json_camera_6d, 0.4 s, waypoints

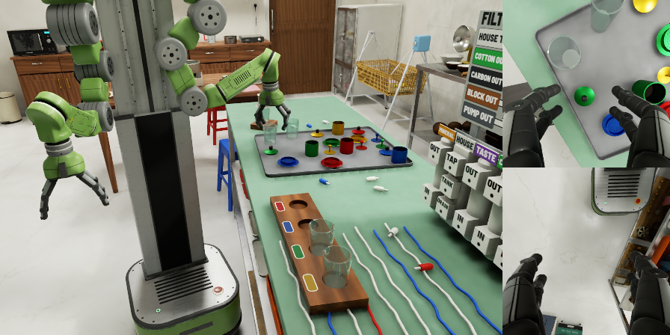R -463 98 965, 4 91 42, 92 -20 34, 126, tips 18 -74 147, 18 74 147, -18 74 147, -18 -74 147. L 88 -172 1451, 10 82 56, 93 11 -34, 76, tips 18 46 147, 18 -46 146, -18 -46 147, -18 46 147. Base. Camera 579, -4 -91 -42
{"right": {"position": [-0.463, 0.098, 0.965], "rotation": [-0.395, -0.373, 0.840, 0.918, -0.200, 0.343], "gripper": 0.126, "thumb": [0.018, -0.074, 0.147], "index": [0.018, 0.074, 0.147], "middle": [-0.018, 0.074, 0.147], "ring": [-0.018, -0.074, 0.147]}, "left": {"position": [0.088, -0.172, 1.451], "rotation": [0.341, -0.558, 0.756, 0.935, 0.113, -0.338], "gripper": 0.076, "thumb": [0.018, 0.046, 0.147], "index": [0.018, -0.046, 0.146], "middle": [-0.018, -0.046, 0.147], "ring": [-0.018, 0.046, 0.147]}, "base": [0.000, 0.000, 0.000]}

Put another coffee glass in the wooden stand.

{"right": {"position": [-0.463, 0.097, 0.965], "rotation": [-0.395, -0.373, 0.840, 0.918, -0.201, 0.342], "gripper": 0.126, "thumb": [0.018, -0.074, 0.147], "index": [0.018, 0.074, 0.147], "middle": [-0.018, 0.074, 0.147], "ring": [-0.018, -0.074, 0.147]}, "left": {"position": [0.088, -0.172, 1.452], "rotation": [0.341, -0.559, 0.756, 0.934, 0.113, -0.338], "gripper": 0.076, "thumb": [0.018, 0.046, 0.147], "index": [0.018, -0.046, 0.147], "middle": [-0.018, -0.046, 0.147], "ring": [-0.018, 0.047, 0.147]}, "base": [-0.073, 0.022, 0.001]}
